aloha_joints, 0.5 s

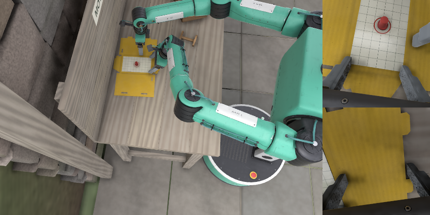R joints 79 14 -85 40 -98 82 11, 798 -182 14, 0 3 -100, 25 -97 -3, 97. L joints 89 -3 -113 68 65 -69 -84, 711 -84 17, 49 13 -86, 24 -97 0, 80. Torso joints 605. Base. Camera 491 543 1154, 8 -34 -94, -96 -29 2
[1.555, -0.059, -1.971, 1.185, 1.136, -1.198, -1.462, 0.72, 1.374, 0.248, -1.477, 0.698, -1.705, 1.440, 0.193, 0.89, 0.605, 0.000, 0.000, 0.000]

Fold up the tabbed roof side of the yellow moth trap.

[1.545, -0.064, -1.975, 1.168, 1.139, -1.194, -1.473, 0.72, 1.371, 0.237, -1.476, 0.688, -1.701, 1.439, 0.193, 0.89, 0.604, 0.000, 0.000, 0.000]
